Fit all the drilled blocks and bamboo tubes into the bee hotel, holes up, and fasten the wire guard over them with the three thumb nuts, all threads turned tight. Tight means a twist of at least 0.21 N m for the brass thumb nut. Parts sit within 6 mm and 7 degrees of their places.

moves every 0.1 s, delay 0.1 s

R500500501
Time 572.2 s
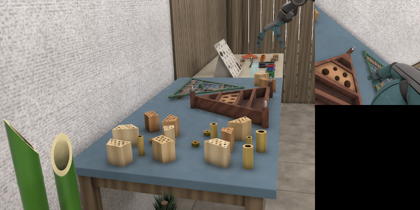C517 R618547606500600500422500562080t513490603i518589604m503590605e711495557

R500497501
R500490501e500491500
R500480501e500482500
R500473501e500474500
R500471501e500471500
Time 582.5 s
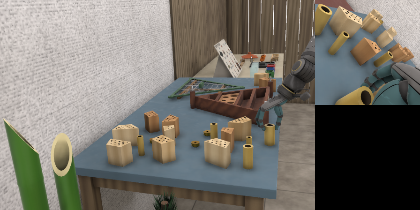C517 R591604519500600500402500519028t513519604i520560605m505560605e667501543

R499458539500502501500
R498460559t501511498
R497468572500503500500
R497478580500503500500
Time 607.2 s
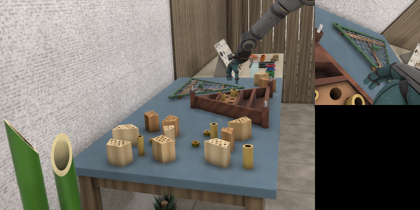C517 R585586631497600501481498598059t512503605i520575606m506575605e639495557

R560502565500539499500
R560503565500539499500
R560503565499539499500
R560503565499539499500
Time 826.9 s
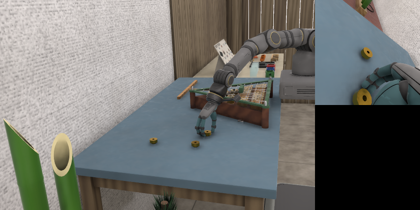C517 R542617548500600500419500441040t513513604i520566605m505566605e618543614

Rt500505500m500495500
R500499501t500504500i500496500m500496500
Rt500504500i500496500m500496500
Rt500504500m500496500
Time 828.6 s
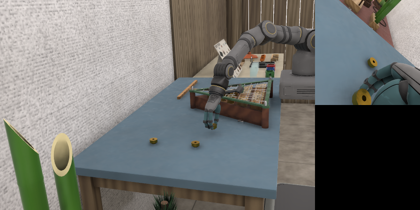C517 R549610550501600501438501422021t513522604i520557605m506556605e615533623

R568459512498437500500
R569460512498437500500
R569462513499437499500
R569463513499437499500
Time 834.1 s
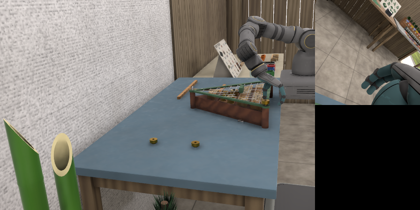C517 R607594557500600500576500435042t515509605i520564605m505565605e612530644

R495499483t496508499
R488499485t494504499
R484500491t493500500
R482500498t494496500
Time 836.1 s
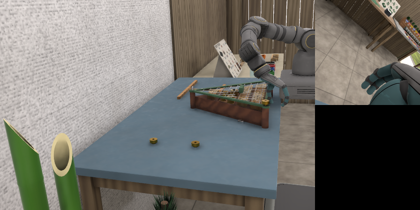C517 R608593552500600500576500435034t521518604i520564605m505565605e612530639

R482501505t490495500
R485501512t491491500
R490501517t495488501
R496501520t499487501
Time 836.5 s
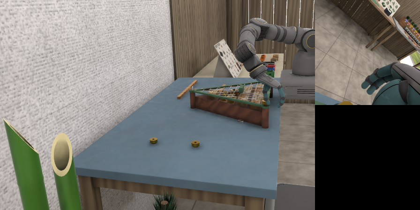C517 R603593551500600500576500435028t509523603i520564605m505565605e612532637

R503500520t503488501
R511500518t507491501
R515500512t510496501
R518500506t511501501
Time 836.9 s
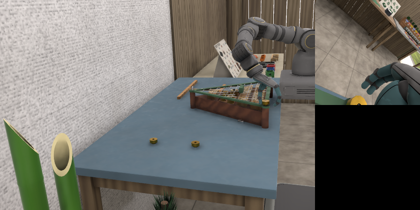C517 R603594556500600500576500435044t504508603i520564605m505565605e612530642

R517499498t510506501
R514499492t507509501
R509499487t504511500
R502500484t500510500
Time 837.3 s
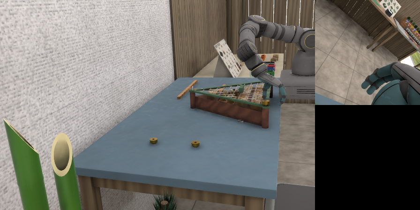C517 R608594557500600500576500435045t517507605i520564605m505565605e612529643

R495500484t497508500
R489500486t495507500
R484500491t494503500
R482500498t492500500
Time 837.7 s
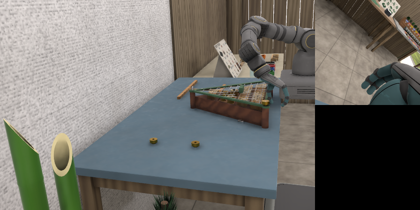C517 R608593552500600500576500435034t521518605i520564605m505565605e612530639

R482500505t491496500
R485500511t492492500
R490501517t494489500
R496501520t498486501e498501517
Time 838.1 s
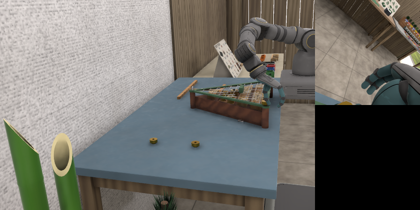C517 R603593551500600500576500435027t511525603i520564605m505565605e612531637

R497501521t502486501
R494502520t506488502
R492502516t510493501
Rt509498501
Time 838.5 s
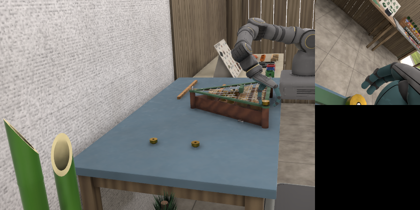C517 R601594557500600500576500435043t508509604i520564605m505565605e612532642

Rt504504500
Rt501506500
hold
hold
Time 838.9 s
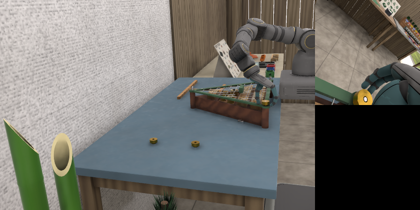C517 R600594559500600500576500435041t513510604i520564605m505565605e611532643

Rt500502500
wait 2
R503498499
R508497495
R513496495
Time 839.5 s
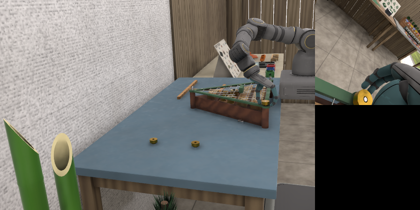C517 R601594558500600500576500435038t513514604i520564605m505565605e612532642

R516497499
R518498502
R519499501t501506500
R518499497t501508500
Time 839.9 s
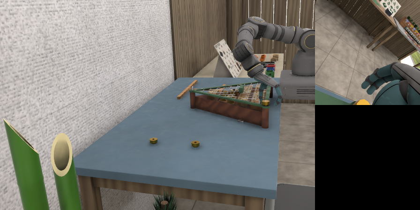C517 R605594558500600500576500435045t512507605i520564605m505565605e612530644

R515499491t501510500
R509499486t499511499
R502499483t497511499
R495499483
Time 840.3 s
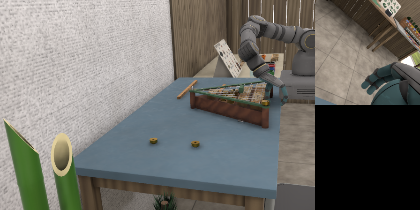C517 R609594556500600500576500435038t517514605i520564605m505565605e612529643

R488499485t494504499
R484500491t494500500
R482500497t494497500
R483500505t495494500
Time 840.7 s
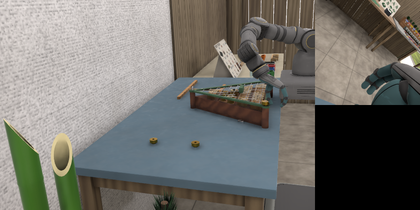C517 R606593551500600500576500435029t514523603i520564605m505565605e612531638

R486500511t496492501
R491500516t498490501
R497500519t501488502
R504500519t504489501
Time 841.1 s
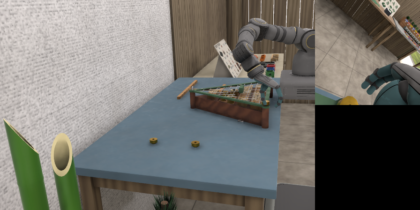C517 R602593553500600500576500435032t506520603i520564605m505565605e612532638

R511500518t508491501
R516500512t511496501
R519499506t512501501
R517499503t509506501
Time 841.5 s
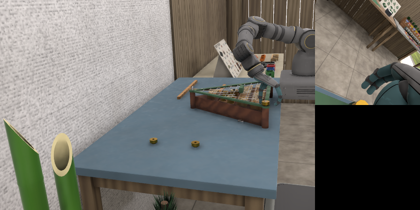C517 R604594558500600500576500435047t510505604i520564605m505565605e612530643

R513499505t506509500
R500500508t502508500
R485499509t497504500
R477500506t496502500
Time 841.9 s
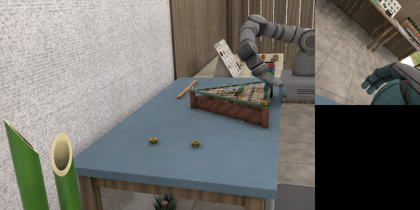C517 R608594559500600500576500435039t517513605i520564605m505565605e613528645

R475502500
R482503497
R489502497
hold
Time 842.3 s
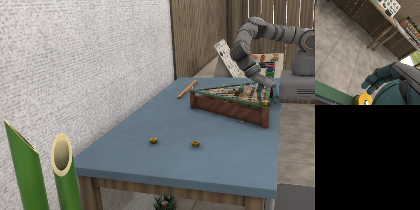C517 R601594559500600500576500435038t513514605i520564605m505565605e612531643

hold
R500499501
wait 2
Rt499503500i500497500m500497500
Rt499505500i500496500m500495500
Ri500496500
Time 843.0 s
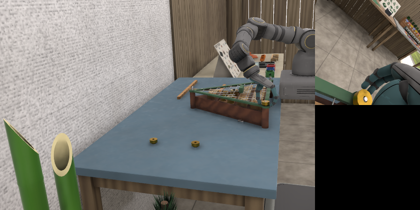C517 R600594559500600500576500435036t513515605i520563605m505564605e612531642

Rt500505500i500496500m500495500
Rt500505500i500496500m500495500
Rt500505500i500496500m500495500
Rt500499500i500496500m500495500
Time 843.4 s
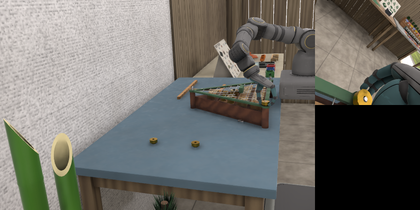C517 R600594559500600500576500435026t513519605i520558605m505557605e612531642

Ri500496501m501500500
Rt500502499i500500501m500499499
Rt501516497i499496499m500494498
Rt502526492i499491497m499489496
Rt503528490i498489495m499487495
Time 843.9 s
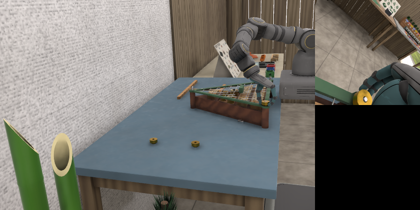C517 R600594559500600500576500435022t513521605i520556606m505556605e612531642

Ri498488496m499486495e498505501
Rt502527490i498488496m500486494e496512503
Rt502530488i498486495m500485493e495519506
Re494526506
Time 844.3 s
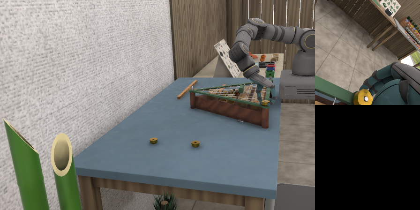C517 R600594559500600500576500435020t513522604i519555605m504555605e611532643

R500499500500508500500m500485494e496521513
R500499500500525500500
R500499500500541500500e504488534
R500499501500552500500
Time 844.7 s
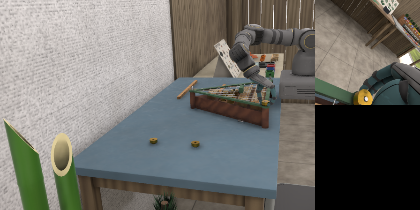C517 R600595559500600500571500430020t513522605i519555605m506555605e610538646

R500499501499557500500
R500499501499559500500
R500499501499556500500
R500499501499550499500
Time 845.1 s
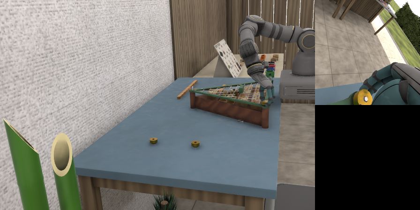C517 R600595559499600501523501403020t513522605i519555605m506555605e614526655

R501500501499543499500
R501500502499539499500
R500500502499537500500
R500500502500536500500
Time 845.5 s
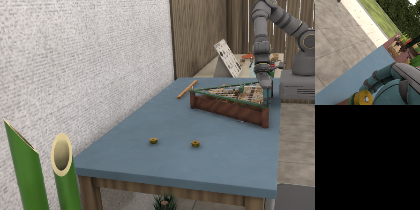C517 R600595559500600501473501404020t511522604i519554605m506556605e626505646

R499500502499535500500
R499499502499535500500t508529489i499487496m498482493e560481446
R498498502499535500500
R498498502500535500500
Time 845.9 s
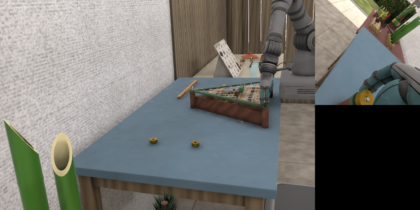C517 R600595558500600501440501420020t508523604i520554605m506557606e645493628

R499498501500535501500e539500467
R499498501500536501500
R500499501500536501500
R500499501500537501500
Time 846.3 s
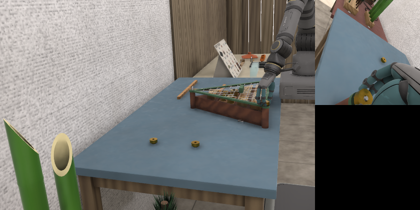C517 R600595559501600500416501446020t513523604i521555605m504556606e657493618

R500499502501537501500
R500499502501536500500
R500499502501536500500
R500499502500536500500
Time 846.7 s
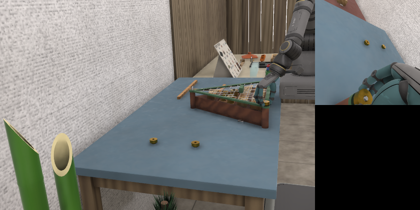C517 R600594558500600500402500482020t514523605i521555605m504556606e661495612

R501499502500536500500e503514480
R501499502500536500500
R501499502500536500500
R501499502500536500500
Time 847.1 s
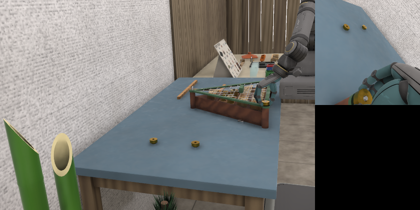C517 R600595559500600500403500525019t514523605i521555605m504556606e661500605

R501499502500536500500
R501499502500536500500
R501499502500536499500
R501499502500536499500
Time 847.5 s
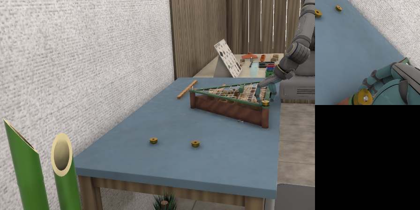C517 R600594558499600500417500555020t512523605i521554605m504556606e660504601

R501499502500534499500
R502499503500528499500
R502499503500522500500t508528488i496487495m500481491
R502499503500517500500
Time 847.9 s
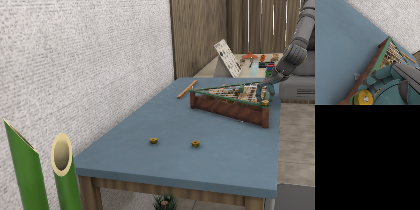C517 R599594558500600500441500581019t509523604i522553605m505557606e657510596

R502499502500514500500
R501499502500513499500
R502499502500513499500t511528488i496486494
R502499502500513499500
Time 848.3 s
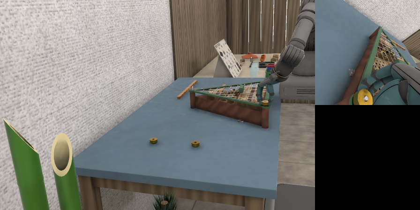C517 R599594559500600500457500590019t508523604i522554605m506557606e654514594

R502499502500512500500
R502499502500512500500
R502499502500512500500t513528489i495485495
R502499502500513499500
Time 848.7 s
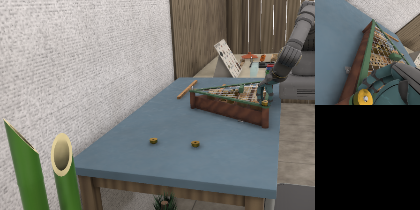C517 R600595559500600501468499595019t509523604i522555605m506555605e653517593

R499499500499514500500t511529488m499486493
R498499500499520500500
R498499500499527500500
R498499500500533500500
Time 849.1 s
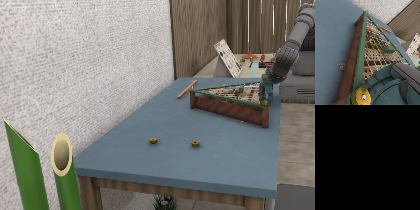C517 R600594559500600500484500599019t510523604i519556605m506554605e650521592

R498499500500533500500
R499499500500525500500t515528488
hold
Rt518528488i498483494m498485493
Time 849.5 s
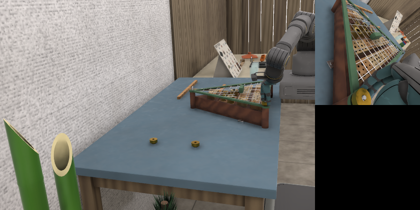C517 R600595559500600501512499599018t506524604i520556605m506555605e646526592

hold
hold
R497499501t517528488i496481493m500489495
R499500501500500500500
